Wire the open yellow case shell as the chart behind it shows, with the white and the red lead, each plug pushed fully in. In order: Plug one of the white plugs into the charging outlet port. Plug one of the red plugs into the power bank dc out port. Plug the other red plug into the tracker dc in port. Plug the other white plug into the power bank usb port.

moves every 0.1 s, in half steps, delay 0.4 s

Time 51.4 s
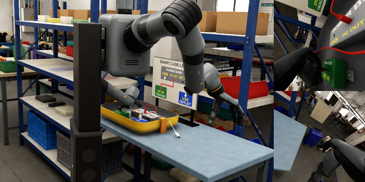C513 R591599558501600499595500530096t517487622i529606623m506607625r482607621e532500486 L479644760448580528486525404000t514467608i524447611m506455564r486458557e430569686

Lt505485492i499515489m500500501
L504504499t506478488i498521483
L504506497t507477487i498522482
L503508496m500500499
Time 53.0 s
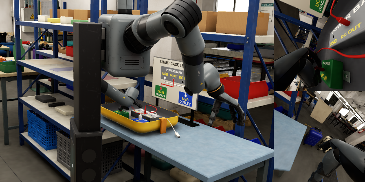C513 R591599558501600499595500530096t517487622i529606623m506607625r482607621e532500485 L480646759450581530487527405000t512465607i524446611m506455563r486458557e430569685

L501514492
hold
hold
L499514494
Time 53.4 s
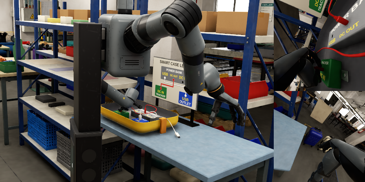C513 R591599558500600499595500530096t517487622i529606623m506607625r482607621e532500485 L480647759450581530487527405000t511465607i525446611m506455563r486458557e431570685

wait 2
L500508498t509481490i499521483m500500501
L502500500t507492496i500507492m500501505r500501504
L502498500t504506501i501489498m500501509r500501505
L504492499t504511500i502483498m500499508r500503507
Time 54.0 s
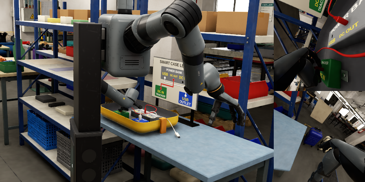C513 R591599558500600499595500530096t517487622i529606623m506607625r482607621e532500485 L480647759450581530487527405000t511465607i525446611m506455563r486458557e431570685

L512478496t503514501i502483499m500499508r500501507
L519462491t502510501m500499507
L532444482497506496500i501495499m500500506
L546436468495512491500t501501500m500500502e478480501
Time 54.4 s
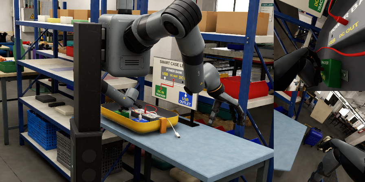C513 R591599559500600499595500530096t517487622i529606623m506607625r482607621e531500485 L480647759450582529487526404001t515466607i525441609m506457569r487459561e430570685

L562446449494516489500i500501500m500501499e486486500
L576460433492518487500i500503501m500501498e497500494
L581478427490518487500e507510493
L585488424490518487500m500500499e515518494
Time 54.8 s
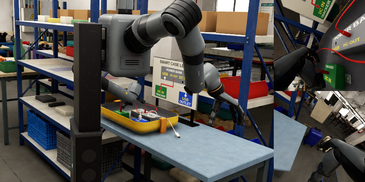C513 R591599559500600499595500530096t517487622i529606623m506607625r482607621e531500485 L486637756453583529484525404021t517478608i526427608m506456577r487460567e429568685

L587494424490520487500e521522493
L585498424490520487500e525524495
L583498424490518487500e530524496
L584500422488518487500
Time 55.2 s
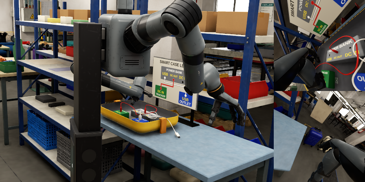C513 R591599558500600499595500530096t517487622i529606623m506607625r482607621e532500486 L503630741466589530474521406019t517478608i526429609m506457576r487460567e427568684

L585502424488520487500
L585504424488520489500
L583510424488520489500e546528496
L583518426487520490500e548526498
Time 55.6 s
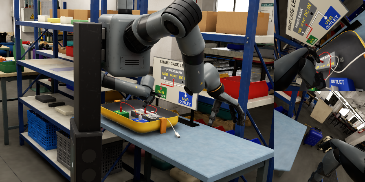C513 R591599558501600499595500530096t517487622i529606623m506607625r482607621e532500486 L523629724479594527462518409019t517478608i526429609m506456575r487460567e433573683

L581528428487518490500e550524493
L577540431487518490500e547522492
L566556439487520490500
L554568450487518492500
